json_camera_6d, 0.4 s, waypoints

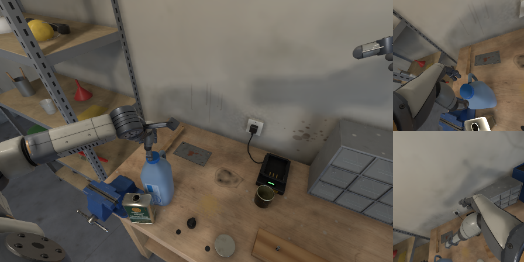R 249 -109 256, -52 -8 85, 83 -25 49, 96, tips 15 -12 123, 21 106 124, 4 106 125, -13 107 122, -28 104 102. L -149 57 636, 0 75 66, 8 66 -75, 62, tips 15 -8 124, 24 -85 125, 6 -85 125, -10 -41 66, -22 -39 60. Camera 761, 0 -74 -67
{"right": {"position": [0.249, -0.109, 0.256], "rotation": [-0.173, -0.964, -0.202, 0.834, -0.252, 0.490], "gripper": 0.096, "thumb": [0.015, -0.012, 0.123], "index": [0.021, 0.106, 0.124], "middle": [0.004, 0.106, 0.125], "ring": [-0.013, 0.107, 0.122], "little": [-0.028, 0.104, 0.102]}, "left": {"position": [-0.149, 0.057, 0.636], "rotation": [0.997, -0.051, 0.061, 0.079, 0.660, -0.747], "gripper": 0.062, "thumb": [0.015, -0.008, 0.124], "index": [0.024, -0.085, 0.125], "middle": [0.006, -0.085, 0.125], "ring": [-0.010, -0.041, 0.066], "little": [-0.022, -0.039, 0.060]}}

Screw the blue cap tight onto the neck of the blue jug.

{"right": {"position": [0.249, -0.109, 0.256], "rotation": [-0.173, -0.964, -0.202, 0.834, -0.252, 0.490], "gripper": 0.096, "thumb": [0.015, -0.012, 0.123], "index": [0.021, 0.106, 0.124], "middle": [0.004, 0.106, 0.125], "ring": [-0.013, 0.107, 0.122], "little": [-0.028, 0.104, 0.102]}, "left": {"position": [-0.149, 0.068, 0.644], "rotation": [0.882, -0.310, 0.354, 0.471, 0.585, -0.661], "gripper": 0.062, "thumb": [0.014, -0.008, 0.124], "index": [0.024, -0.085, 0.125], "middle": [0.006, -0.085, 0.125], "ring": [-0.010, -0.041, 0.065], "little": [-0.022, -0.039, 0.060]}}
